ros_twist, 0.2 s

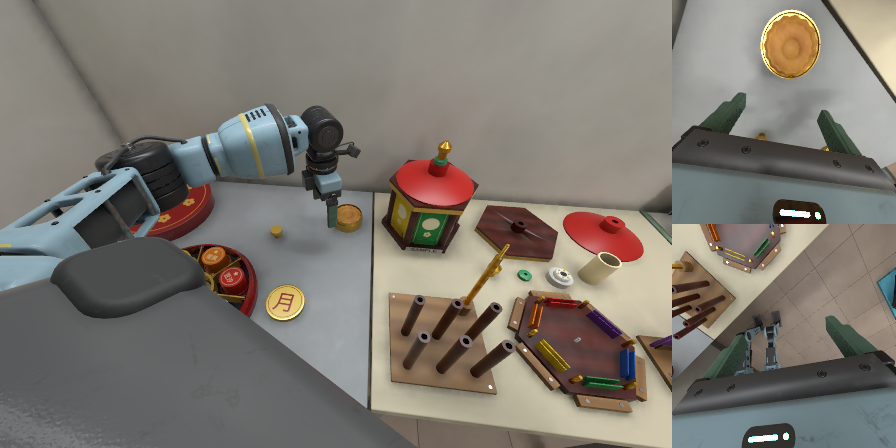R 389 -290 282, 1 1 -100, 0 -100 -1, 110. L 562 349 83, 0 0 -100, -57 -82 0, 100. Base. Head 34 46. Camera 168 45 540, 57 39 -72, 56 -83 0

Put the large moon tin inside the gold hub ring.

right_twist: {linear: {x: 0.000, y: 0.000, z: 0.000}, angular: {x: 0.00, y: 0.00, z: 0.00}}
right_gripper: {position: 0.110}
left_twist: {linear: {x: 0.172, y: -0.097, z: 0.003}, angular: {x: 0.00, y: 0.00, z: 0.00}}
left_gripper: {position: 0.100}
cmd_vel: {linear: {x: 0.000, y: 0.000}, angular: {z: 0.00}}
head: {pan: 0.00, tilt: 0.00}
